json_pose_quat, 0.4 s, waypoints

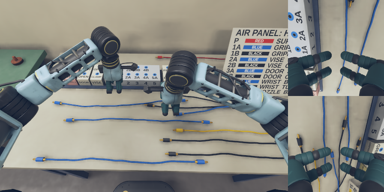R 424 -88 113, 20 1 -98, 98 3 20, 16, tips 19 -16 109, 19 16 109, -19 16 109, -19 -16 109. L 512 116 103, 4 1 -100, -100 -4 -4, 15, tips 19 16 109, 19 -16 109, -19 -16 109, -19 16 109. Base. Head 0 54. Camera 126 0 574, 58 0 -81, 0 -100 0
{"right": {"position": [0.424, -0.088, 0.113], "rotation": [0.067, 0.692, 0.715, 0.074], "gripper": 0.016, "thumb": [0.019, -0.016, 0.109], "index": [0.019, 0.016, 0.109], "middle": [-0.019, 0.016, 0.109], "ring": [-0.019, -0.016, 0.109]}, "left": {"position": [0.512, 0.116, 0.103], "rotation": [0.015, -0.719, 0.694, -0.012], "gripper": 0.015, "thumb": [0.019, 0.016, 0.109], "index": [0.019, -0.016, 0.109], "middle": [-0.019, -0.016, 0.109], "ring": [-0.019, 0.016, 0.109]}, "base": [0.000, 0.000, 0.000], "head": [0.001, 0.949]}

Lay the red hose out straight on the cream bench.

{"right": {"position": [0.424, -0.087, 0.113], "rotation": [0.068, 0.692, 0.715, 0.074]}, "left": {"position": [0.512, 0.117, 0.102], "rotation": [0.015, -0.719, 0.694, -0.013]}, "base": [0.038, -0.029, -0.010]}
